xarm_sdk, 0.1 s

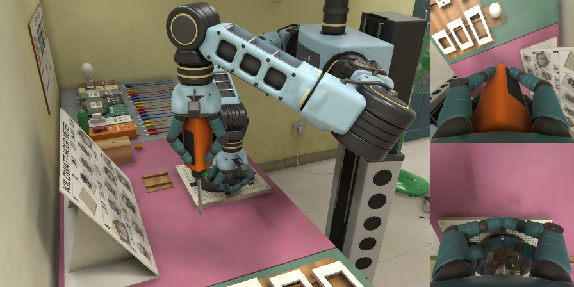R 341 130 40, 0 -1 -100, 96 27 0, 0, tips 18 -6 109, 19 7 109, -19 8 110, -19 -7 109. L 433 388 302, 0 0 -100, 100 -9 0, 19, tips 19 17 130, 19 -18 130, -19 -17 130, -19 17 130. Base. Camera 447 973 612, -7 -89 -45, -100 8 -1
right.set_servo_cartesian([340.9, 130.1, 40.1, -179.9, 0.4, 105.8])
right.set_gripper_position(0)
right.move_thumb(18.5, -6.4, 108.6)
right.move_index(18.6, 6.8, 108.7)
right.move_middle(-18.6, 8.1, 109.5)
right.move_ring(-18.6, -7.3, 108.8)
left.set_servo_cartesian([432.9, 387.8, 301.5, 179.8, -0.1, 85.1])
left.set_gripper_position(147)
left.move_thumb(18.9, 17.5, 130.3)
left.move_index(18.6, -18.0, 130.2)
left.move_middle(-18.6, -16.9, 130.4)
left.move_ring(-18.6, 16.8, 130.5)
base.move(0.0, 0.0, 0.0)

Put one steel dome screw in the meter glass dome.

right.set_servo_cartesian([340.3, 130.1, 40.1, -180.0, 0.4, 105.7])
right.set_gripper_position(24)
right.move_thumb(18.5, -11.4, 108.6)
right.move_index(18.6, 11.4, 108.7)
right.move_middle(-18.6, 11.6, 108.5)
right.move_ring(-18.6, -11.3, 108.8)
left.set_servo_cartesian([432.5, 387.5, 302.7, 179.8, -0.1, 85.1])
left.set_gripper_position(35)
left.move_thumb(17.5, -9.9, 115.9)
left.move_index(21.6, 25.0, 98.2)
left.move_middle(-15.6, 25.6, 98.4)
left.move_ring(-15.6, -26.2, 98.5)
